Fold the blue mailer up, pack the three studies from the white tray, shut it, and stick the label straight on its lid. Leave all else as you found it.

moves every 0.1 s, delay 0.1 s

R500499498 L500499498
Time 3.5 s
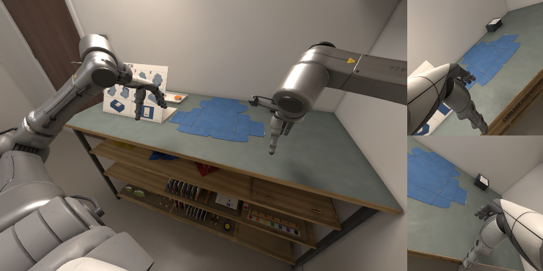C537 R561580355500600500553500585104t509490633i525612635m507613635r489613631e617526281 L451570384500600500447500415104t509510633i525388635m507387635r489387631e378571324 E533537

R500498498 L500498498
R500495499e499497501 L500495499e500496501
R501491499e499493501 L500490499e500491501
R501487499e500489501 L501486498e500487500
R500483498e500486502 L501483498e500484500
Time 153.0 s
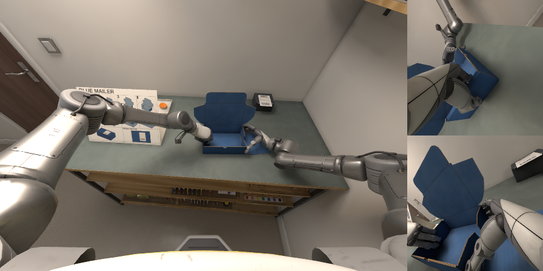C551 R553667385406534499499500600104t506463618i525636618m506633622r488630620e628596298 L501670382500594535401495514004t517460634i525439633m506442630r489453561e415574332 E500550

Rt499510506 L501505498t493470486i499504499m497510494
Rt499510506m500497501 L500507498t493469486i499503499
Rt499510506 L500509498t493469486
Rt499509506 L500512498t504467484i498508496m498506499
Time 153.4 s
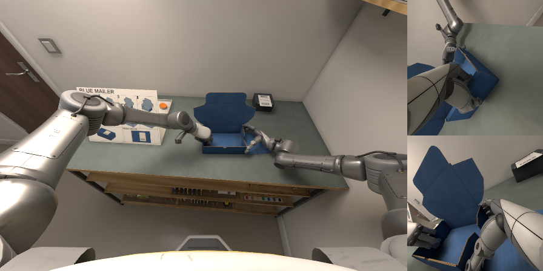C551 R553667385406534499499500600104t506464618i525636618m506633622r488631620e628596299 L501670383500594535401495513004t517461633i525439633m508442630r489453561e415575332 E500550

Rt499509505i500496502 L500514498t504467484m498506499
Rt499509505r500498501 L500516498t504467485
Rt499509505 L500517498t504468485
Rt499509506 Lt504468485r500501500
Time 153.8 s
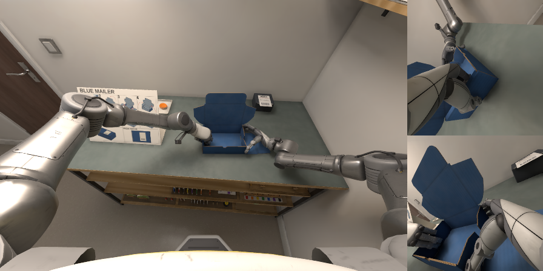C551 R553667386406534499499500600104t506464618i525636618m506633622r488631620e628596300 L500671383500593536401495513003t517460633i524439632m507441631r489453560e416576333 E500550

Rt499508505r501497501 Lt504468485
Rt499508505 Lt504468485
Rt499508505i500498502 Lt504468485
Rt499508505i500498501 Lt502476491i500506499m499504499
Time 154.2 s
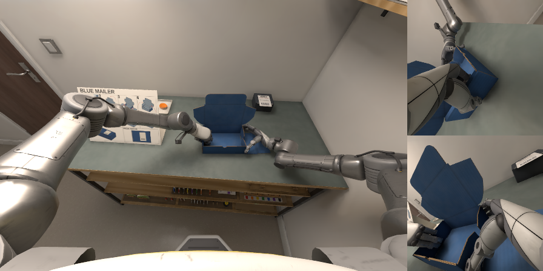C551 R553667386406534499499500600104t506465618i525635619m506633622r489630620e627596301 L500672384500593536401494513003t517460633i524439632m507442631r489453560e416577333 E500550

Rt499508505 Lt501493498i500502500m500501500r500500501
Rt498508505 Lt500501500i500499500m500499500
Rt498508505 Lr500500501
Rt498508505i500499501
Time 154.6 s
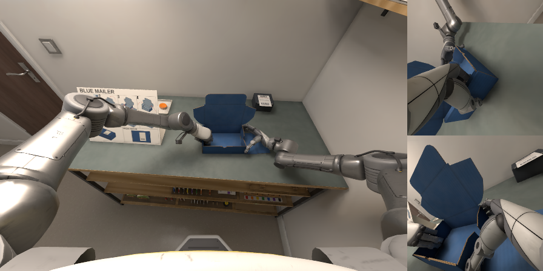C551 R552667386406534499499500600104t506464618i525635619m506633622r489630620e627596300 L501672384499593535401494514008t516464634i524439632m507441631r489453557e416577333 E500550

Rt498508505
Rt498508505r500498501 Lt501495499i500501500m500501500
Rt498508505 Lt500499500i502493503m500494505r501503515
Rt498508505 Li502496503m500497505
Rt498508505r500497502 Li501498502m500499503
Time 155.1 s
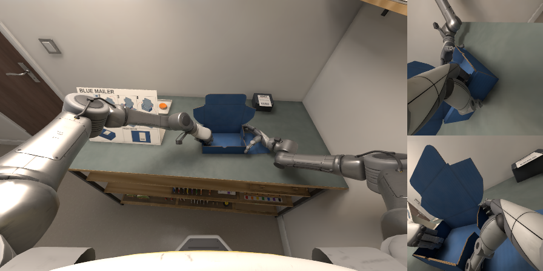C551 R552667386406534499499500600104t506464618i525635619m506633622r489630620e627596300 L501672383500593536401494514014t516466634i525435634m507438634r489455558e416577333 E500550

Rt498508505 Li500503501m500504501
Rt498508505 Li500504500m500505500
Rt498508505r500496502 Li500505500m500505500
Rt498508505 Li500505500m500505500
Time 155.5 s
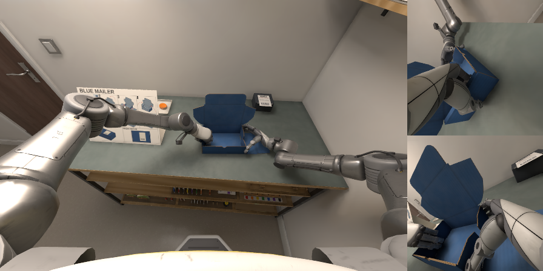C551 R552667386406534499499500600104t506464619i525635619m506632622r488630621e627596300 L501672383500593536401494514012t516467635i526437635m507441636r489456561e416577333 E500550

Rt498508505 Li500505500
Rt498508505 Li500505500m500502500
Rt498508505 Lt501490498i499503499m500504498
Rt498508505 Lt502477493i498508496m499509495r500500508
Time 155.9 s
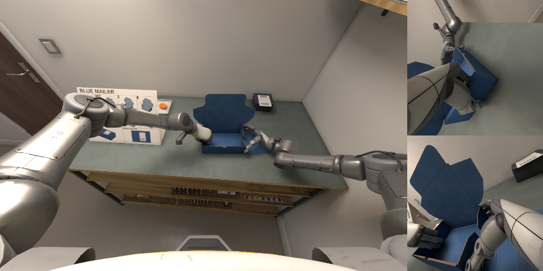C551 R552667386406534499499500600104t506464619i525635619m506632622r488630621e627596300 L501672383500593536401494514008t516468635i526442636m507445636r489456561e416577333 E500550

Rt498508505 Lt504465486i496514493m498515491r500500505
Rt498508505 Lt505463484i497514493m498515491r500499503
Rt498508505 Lt505463483i497515493m498515490r501500502
Rt498508505 Lt505463483m497515491r501500501
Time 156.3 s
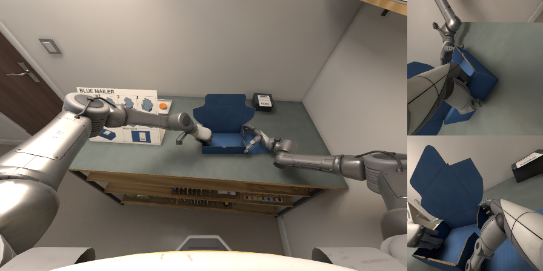C551 R552667386406534499499500600104t506464618i525635619m506632622r488630621e627596300 L501672383499593536401494514004t516465635i525444634m508447634r488454560e416577333 E500550

Rt498508505 Lt505463484
Rt498508505 Lt505463484i494513494
Rt498508505 L495511497t505463483r500500501
Rt498508505 L495506497t505463484
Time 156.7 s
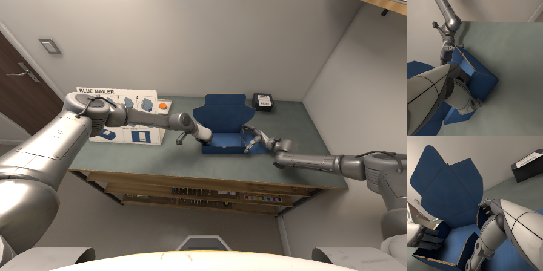C551 R552667386406534499499500600104t506464618i525635619m506632622r489630621e627596300 L501672383499593536401494513004t516466634i526445634m506448634r489453559e416576333 E500550

Rt498508505 L495502498499500498500t505463484i496514494
Rt498508505 L496501499499496495500t505463483
Rt498508504m500497501 L498501499499492493500t505463483i497514493
Rt498508504 L498501499499491492500t505462483
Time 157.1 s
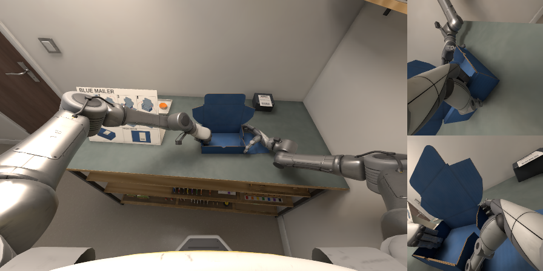C551 R552667385406534499499500600104t506465619i525635619m507632622r489629621e628596299 L500672382500594535401496510004t516466634i524445634m506447634r488452560e416576332 E500550

Rt498507504 L498501499499491492500t505462483i498512494
Rt498506503 Lt505461483i498510495
Rt498504503i500497502 Lt505461483
Rt498504502m499497501 L500502498t505461483
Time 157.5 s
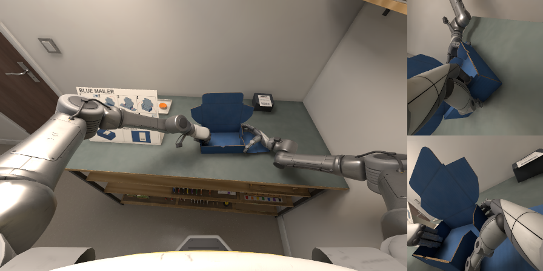C551 R552666385406534499499500600104t506468621i525634620m507632622r489627622e628596299 L500672383502594535400502501004t516467635i526447633m507448634r488452560e413577331 E500550

Rt498504502 Lt505461483
Rt498504503 Lt505461483
Rt498505503m499497501 L499505498499499496500t505461483
Rt498505503 L499509498t505461483
Rt498505503i500498501 L498512498499500495500t505461483i497508496
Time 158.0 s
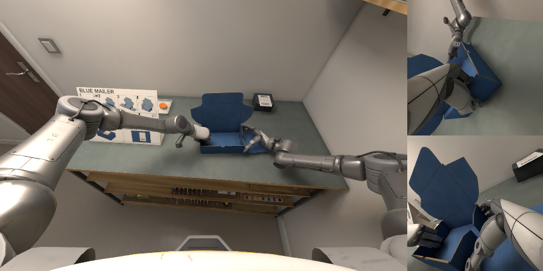C551 R552666385406534499499500600104t506468621i525633620m507631623r489627622e628596299 L500672383503594535400503500004t516467635i526448633m506448634r488452560e412578330 E500550

Rt498504503m499496502 L498514498499500495500t505461483i496510495
Rt498504502i499497502 Lt505460483
Rt498504502 Lt505461483
Rt498505502i499496502 Lt505461483i498511495
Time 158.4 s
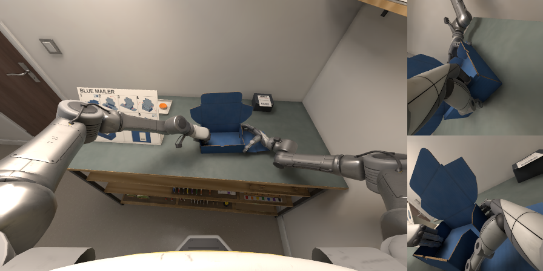C551 R552666386406534499499499600104t506468622i526633620m507631623r489627622e627596300 L500672384504593536400504500004t515468635i524448633m506448634r488453560e411580330 E500550

Rt498506503i499496502m499495502r500499501 Lt505461483
Rt498506503 Lt503471490i498507496m499510494
Rt498506503i499496502r500499501 Lt501491498i498502499m500503499
Rt498505503r500498501 Lt500500499i499499500m500499500
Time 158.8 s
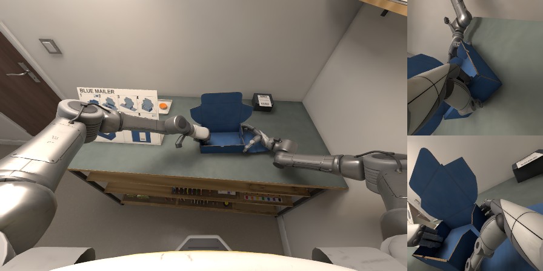C551 R552666386406534499499499600104t506468622i525632621m507631623r489626623e627596300 L500672384504593536400504500004t515468635i525448633m506448634r488453559e411580330 E500550

Rt498505503 Lt500500499i500499500
Rt498505503r500499500 Lt500499500i500498500m500498500r500500501
Rt498506503 Lt500498500i499498500m500498500
Rt498506503 Lt500500499i500496500m500496500
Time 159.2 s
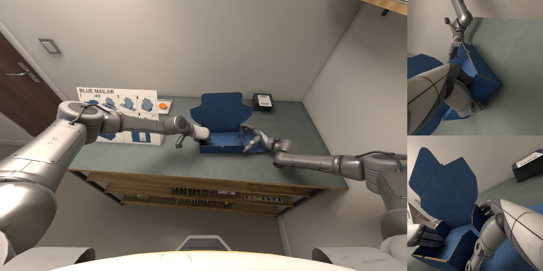C551 R552667386406534500499499600104t506468623i525632621m507631623r489626623e627596300 L500672384504593535400505500010t515473635i524447633m506447634r488453558e411581330 E500550

Rt498506503i500496503 L496512497t500499499i500492501m500491500r501501506
Rt498506503i499495503 Lt501496499i501491502m500489501r501502508
Rt498506503i499494503 Lt501494499i501492502r501501511
Rt498506503 Lt501493499i501495501m500495501r501502517
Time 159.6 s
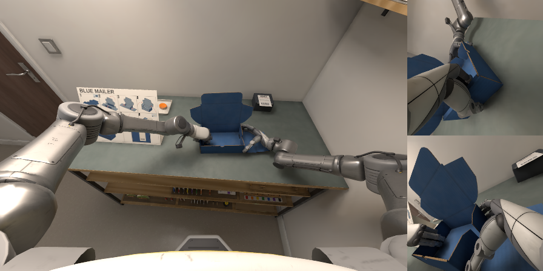C551 R552667386406534499499499600104t506469623i525632621m507631623r489626623e627596300 L500672384505593536400505500020t515473634i524438634m506437635r488455558e411582329 E500550

Rt498506503m500495502 L496513497t501492500i501497501r501501518
Rt498506503 Lt501492499r501501516
Rt498506503r500499501 Lr501500517
Rt498506503i500495503 Lt501493499
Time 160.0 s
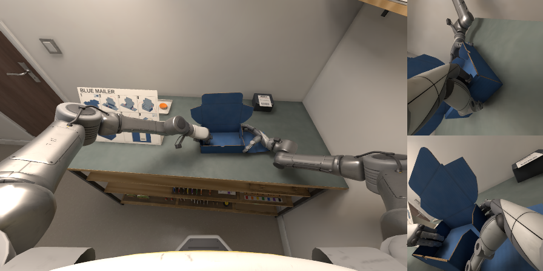C551 R552667386406534500499499600104t506469623i525632621m507631624r489626623e627597300 L500672384506593537400506500020t515470635i525434636m506434635r489456561e410582329 E500550

Rt498506503 Lt501495499i500503500m500502500r501500515
Rt498506503i500494503m500494502 Lt501497500i500506500m500505500r500501511
Rt498507503i500493503 Lr500501510
Rt497508503i500492503m500493502 Li500506499m500505500
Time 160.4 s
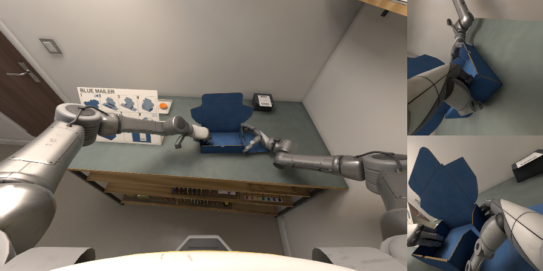C551 R552667386406534500499499600104t506469623i525632621m507631624r489626623e627597300 L500672384506593537400507500017t515470635i526438636m506437635r489456562e410582329 E500550

Rt497508503r500498501 Li500506500m500505500
Rt497507503i500492504 Li500505500m500505500
Rt497506503m499491503 Lt501494499i500502500m500502500
Rt497507503i499490505r499497501 Lt502485496i499503498m500502498r501500509
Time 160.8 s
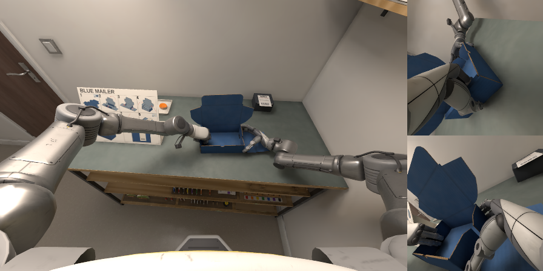C551 R552667386406534499499499600104t506471624i525631621m507631623r489627623e627596300 L500672384506593536400507500011t515471635i526444636m506443635r489456561e410582329 E500550

Rt497509504 Lt503473492i498507496m500507495r501500507
Rt497509504i500493503 Lt505462485i496513493m499512492r501500504
Rt497509504m500494502 Lt505461484i497512494m499511494r500500502
Rt497509504 Lt505461484i497512495m499510495r500500501
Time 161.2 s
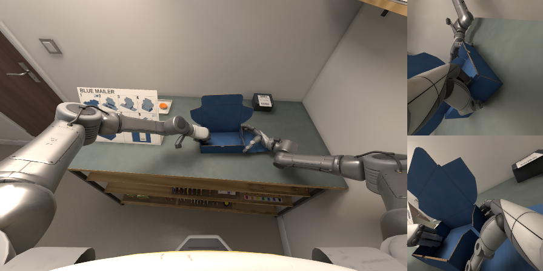C551 R552667386406534500499499600104t506469623i525630622m507630624r489625624e627596300 L500672384505593536400506500004t515468635i523448633m506448632r489454560e410582329 E500550

Rt497509504 Lt505461483m500509495
Rt497509504i499493503m499493502 Lt505461483r501500501
Rt497509504 Lt505461483i499511494
Rt497509504 Lt505461483
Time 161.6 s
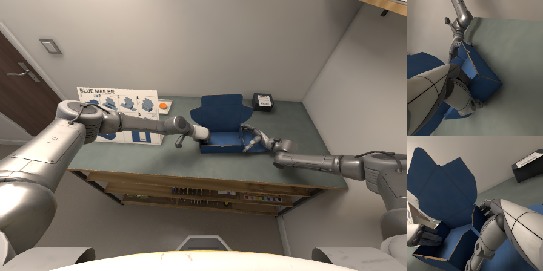C551 R552666386406534499499499600104t506470624i526630622m507630624r489625623e627596300 L500672384504593536400504500004t515468635i522449634m507449632r489453560e411581330 E500550

Rt497509504r500498501 Lt505461483
Rt498506503i499495503m500495502r500499501 Lt505461483r500501501
Rt499502501i500499501m500499501r500499500 Lt505461484i497510495
Rt500499500i500500499m500501500r500500499 Lt505461484
Rt500499499i500500499m500501499r500501499 Lt505461483
Rt500499498i500501499r500502499 Lt505461483i495509495
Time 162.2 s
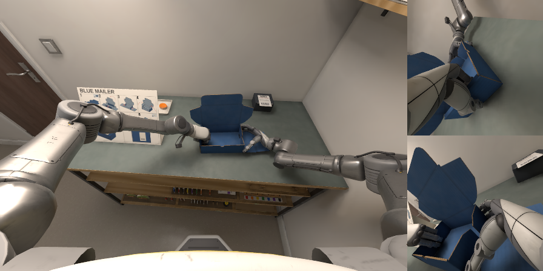C551 R552667386406534500499499600104t506469623i526631622m507631624r489626623e627596300 L500672384504593536400504500003t515469635i527450633m507449631r489453559e411581330 E500550

Rm500500499 Lt505461483
Rr499501500 Lt505461483
Ri500499500r498499500 Lt503472491i498507497m499506497r500500501
Rt500501500i500498501 L500517497498500498500t501492498i500503499m500502499
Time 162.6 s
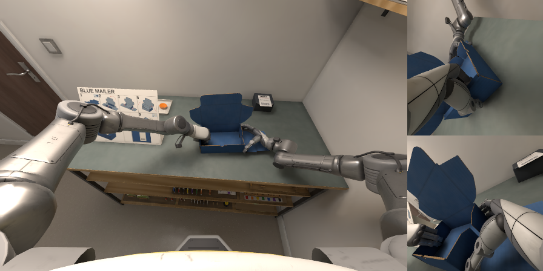C551 R552667386406534499499499600104t506467621i526632621m507632623r491628622e627597300 L500672384504593536400505500003t515468634i523449633m507449632r488453559e411581330 E500550

Rr497498501 L500519497499500500500t500501500i501500500m500500499
Rt500501500 Li501499500m500499500r500500501
Ri500498502r497498501 Lt500499500i501498500m500498501r501500502
Lt500498499r501499503
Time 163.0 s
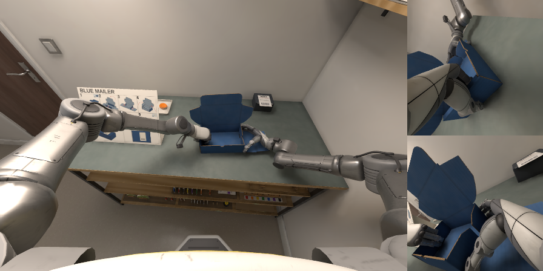C551 R552667386406534499499499600104t506467620i526631621m507632623r489628622e627597300 L500673384502593536400503500008t515473635i524449633m507449631r488454556e413580331 E500550

Rt500501501 Lt500499499i501495501m500497500r501499504
Lt501493499i501494503m500496503r501502516
Lt501492499i501493503m500495503
Rt500501501 L496515496t502479495i500500501m499503500r501501514
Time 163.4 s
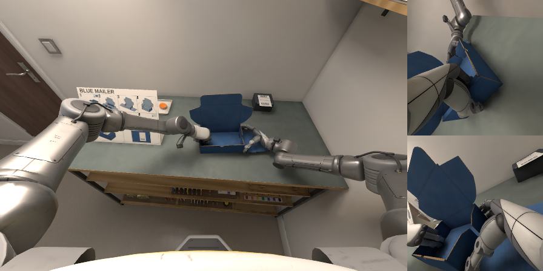C551 R552667386406534499499499600104t506468621i526631622m507632623r489628622e627597300 L501673384502593536400503500011t515473635i524448632m507445632r488455556e413580331 E500550

Rr498498501 Lt504468489i498508496m499510495r501500510
Lt505461484i497514493m499514492r501499506
Ri500498501 Lt505462485m499510494r501499505
Lt505462485m500510495r501499504
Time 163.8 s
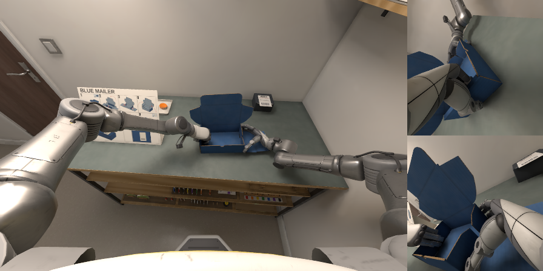C551 R552666386406534499499499600104t506468621i526631622m507632623r489628622e627597300 L500673385502593537400503499004t515469634i524449633m506449632r488455558e413579331 E500550

Ri500497500 Lt505462484i497509496m502508495r501499504
Lt505462484r501499503
R499502500i499501499m499497502r499500500 Lt505462484m500509495
R499504500499501501500i499504498m499494504r500501500 L499514496498500499500t505462484m497508495
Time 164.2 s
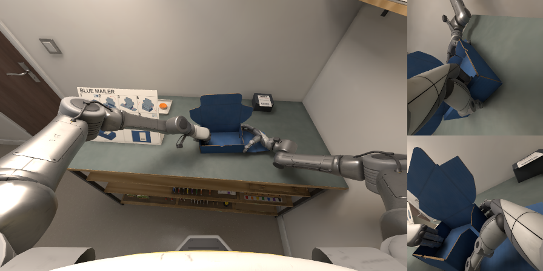C551 R552667386406534499499499600104t506468621i526630622m507632623r489628622e627597300 L500673385502593537400502499004t515469634i525450633m508450632r488454557e413579331 E500550

R499506500500501503500i499504498 L500512496499500501500t505462484
R498507500500500504500t499512507i500497502m500498500r500498501 L501510497499501501500t505462484
R497506500500500504500t499524511i500489505m500495500r500495502 L501507497499501501500t505462484
R496505500500501504500t498532513i499485506m500492500r500494502 L501505497500500502500t505462484
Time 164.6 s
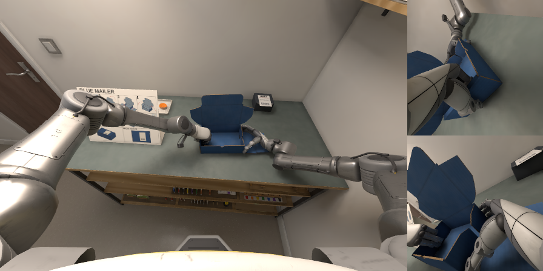C551 R552668386405531499499499600104t506468621i525633620m507629625r489629621e625598300 L500673384498593537400498500004t515469634i525449633m508449632r488454557e416574333 E500550

R495504500501501503500t498526511i499491504m500493501 L501504498501500502500t505462484
R494502501501501502500t498522510i499493503r499496502 L501503498t505462484
Rt498521509i500493503 Lt505462484
Rt498515507i500496502m501496502 Lt505462484
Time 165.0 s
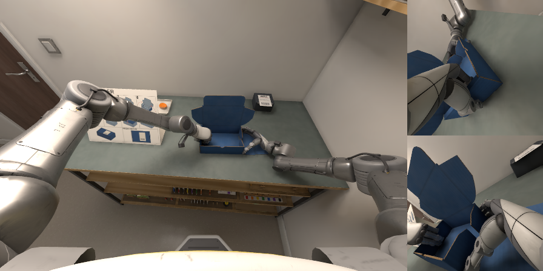C551 R552670385404527498498499600104t507471624i524629622m506628624r489627622e623600300 L500673384494593537400494499004t515469634i525449633m508449632r489453558e419570335 E500550

R494499500t498510504i501499501m501498501r499498501 Lt505462484
Rt498505502i501502500m501499501 L501504497t503473491i498506497m498506497r500500502
R496499500t498503501i501502499m501500500r499499501 L501506497t501492498i499502499m499502499r500500501
R496499501t498502500 L501508497t500501500i500499500m500499500r500500501
